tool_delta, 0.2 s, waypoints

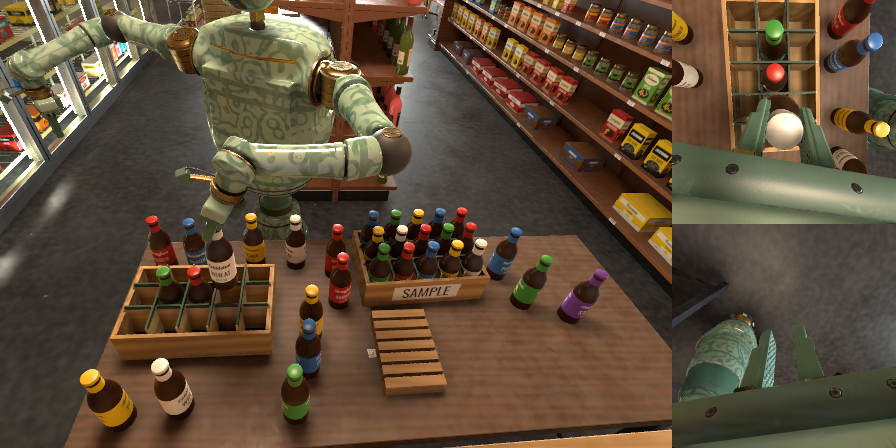R -884 637 1111, 1 100 1, -70 0 71, 20. L -239 563 592, -40 91 6, 16 0 99, 29. Base. Camera 898, 4 66 75, 100 -6 0

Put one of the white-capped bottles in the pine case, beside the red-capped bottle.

R500500500 L498500503500500500471 B500500500
